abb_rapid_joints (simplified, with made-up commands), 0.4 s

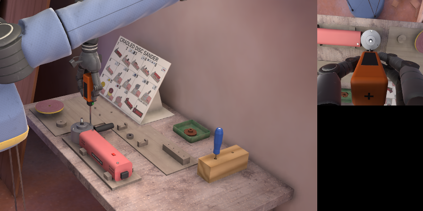R joints 108 18 -110 126 -69 6 115, 547 16 207, -1 -1 -100, 16 99 -1, 36, tips 0 -31 177, 15 27 178, -15 28 178. Torso joints 779. Base. Camera -508 -1361 1026, 65 62 -45, 71 -71 5
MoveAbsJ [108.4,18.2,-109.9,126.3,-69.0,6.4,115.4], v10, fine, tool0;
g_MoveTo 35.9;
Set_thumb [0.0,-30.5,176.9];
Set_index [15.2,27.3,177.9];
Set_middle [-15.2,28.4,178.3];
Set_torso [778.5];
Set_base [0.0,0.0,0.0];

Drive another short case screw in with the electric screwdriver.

MoveAbsJ [111.3,15.8,-105.7,134.1,-69.2,8.0,126.9], v300, fine, tool0;
g_MoveTo 20.6;
Set_thumb [0.0,-0.3,163.3];
Set_index [15.2,5.4,169.6];
Set_middle [-15.2,3.3,168.8];
Set_torso [779.9];
